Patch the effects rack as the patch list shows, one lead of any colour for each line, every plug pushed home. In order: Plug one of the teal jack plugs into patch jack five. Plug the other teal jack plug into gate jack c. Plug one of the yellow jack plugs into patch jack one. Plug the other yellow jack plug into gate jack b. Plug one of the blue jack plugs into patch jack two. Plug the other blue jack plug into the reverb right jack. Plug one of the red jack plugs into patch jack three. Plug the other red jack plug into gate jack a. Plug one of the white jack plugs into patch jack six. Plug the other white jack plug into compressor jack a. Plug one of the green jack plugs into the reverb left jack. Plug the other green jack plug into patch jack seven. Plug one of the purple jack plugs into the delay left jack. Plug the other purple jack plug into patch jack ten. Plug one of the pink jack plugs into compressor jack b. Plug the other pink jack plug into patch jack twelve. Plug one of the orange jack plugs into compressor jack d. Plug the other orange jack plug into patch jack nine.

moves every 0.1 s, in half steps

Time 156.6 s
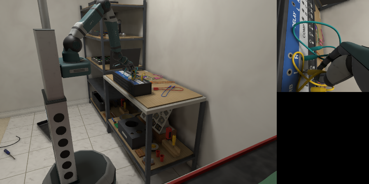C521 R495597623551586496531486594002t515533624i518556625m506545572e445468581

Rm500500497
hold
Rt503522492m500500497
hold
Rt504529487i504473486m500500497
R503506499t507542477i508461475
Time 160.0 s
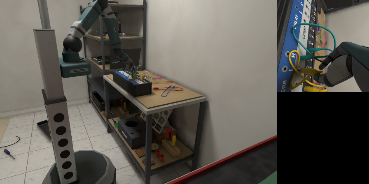C521 R495592624552585492524495597004t515533624i515561625m506544575e441464578

Rt500504500i501495500
Ri501495500
Rt499504500i500495500
Rt499504500i500495500
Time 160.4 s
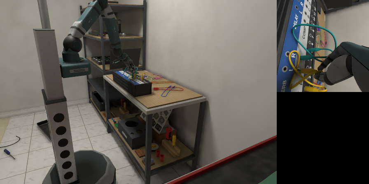C521 R495592624552585492524495597000t515537624i516556626m506544574e441464578

Rt500504500i501494500
Rt500505500i501494499
Rt500506500i501492498
Rt500505500i500496499
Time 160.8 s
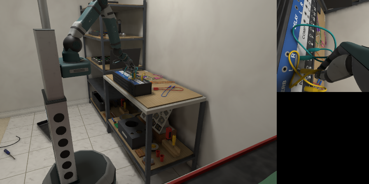C521 R495591624553585492524495597000t514539625i516554626m506544574e441464578

R501502498t502516494i503483493m500500498
Rt504528487i506469485m500500497
Rt506537480i509460477m500500497
Ri508460477m500500497
R501508498m500500497
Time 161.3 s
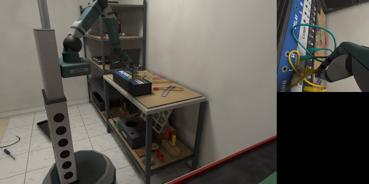C521 R495591624553585492524495597000t515540625i516554626m506544571e441464578

R503516499m500500497
R503522499m500500497
R503524497m500500497
R504528495m500500497
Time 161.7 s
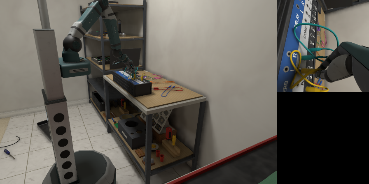C521 R495593624553584492524494597000t515539625i516554626m506544567e443465580

R504530495m500500497
R506532496m500500497
R504530495499502502500
R504526495t505536481i508462478m500501498
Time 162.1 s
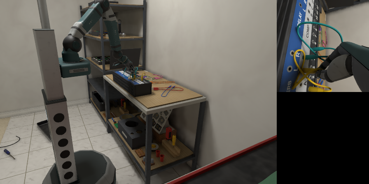C521 R495596623554584492524493597000t515539625i516554626m506544564e444467581

Rt505533483i508464480
Ri507465481m500501500
Rt504528487i506469485
R505522497t503524490i505473488m500500502
R503516499t502519492i504478491m500499502
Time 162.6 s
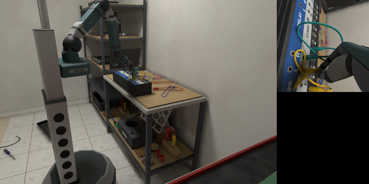C521 R495596623554584493524493597000t514539625i516554626m506545564e445468581

R501510498497500503500m500499502
Rt502514495i503485494m500499503
R503512499t501502498i500498498m500500506
R503512499497500501500t501494499i499508499m500499508
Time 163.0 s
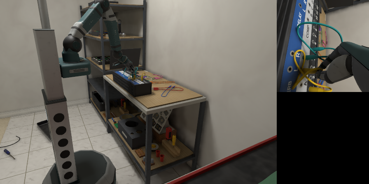C521 R495596623553584492524494597000t514539624i516555626m506544569e444467581

Rt500492500i498509499m500500506
Rt501491500i499509499m500500502
Rt500496500i499507499m500500502
Rt500499500i499505500m500500501
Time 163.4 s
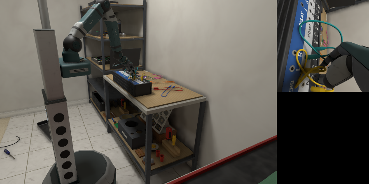C521 R495597623553585492524495597008t515530624i515563624m506544574e445468581

hold
R502500501
hold
Ri500502501
hold
R502494501i500501501
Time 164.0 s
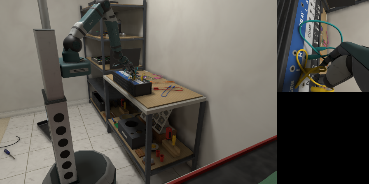C521 R495597623553585492524495597008t515531624i515565625m506544574e445468581

R495468503500498500500
R487436502i499500500
R475412500502498501500
R467410491503500503500t500504500i500495500
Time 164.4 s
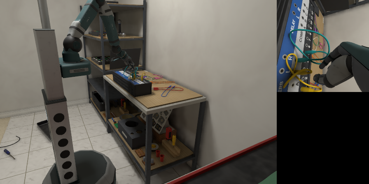C521 R491584624552585493523494597008t515531624i515564626m506544574e437460576

R459446464512512508500i501494500
R465490432521528513500t500504500i501494500
R505520413526544517500t500504500i501495500
R554530410524554518500t500508498i501491497m500500499
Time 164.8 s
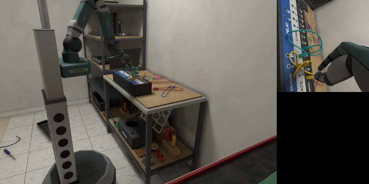C521 R488582610543590495545483588000t515536624i516557626m506544574e432454568

R590538417521556519500t500502500i500498500m500500501
R605542429519552521500t501508498i502491497m500500499
R613548448517548520500t500497501i499503501m500500501
R619550463514542521500t500498501
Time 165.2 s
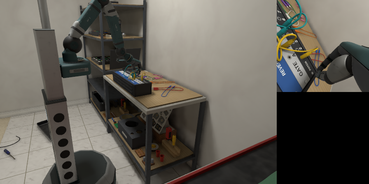C521 R505589599529596495572482567000t515540623i517553624m506544574e446461566

R622552472512538521500i499504501
R622554474513536519500
R619556475513534517500
R617558477512532516500
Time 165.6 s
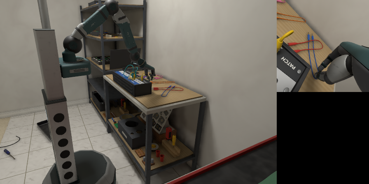C521 R529601595514599498589488544000t515537625i516556625m506544575e461473565

R609562476508526513500
R598564475505520510500
R588564476502514507500
R576558478500510506500
